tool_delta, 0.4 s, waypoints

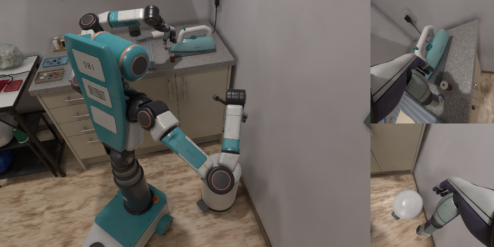R 176 793 758, -23 96 -15, 59 26 77, 93, tips 15 -10 122, 21 103 119, 4 105 123, -13 105 119, -28 101 98. L -114 620 1243, -1 100 1, -55 0 -83, 67, tips 15 -6 122, 21 -88 123, 4 -89 123, -12 -89 120, -28 -90 104. Camera 1603, -3 71 70, 100 5 0

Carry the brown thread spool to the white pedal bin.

R510495560504502503500 L500496545500500500488t500495500i500507500m500508500r500506500l500498499
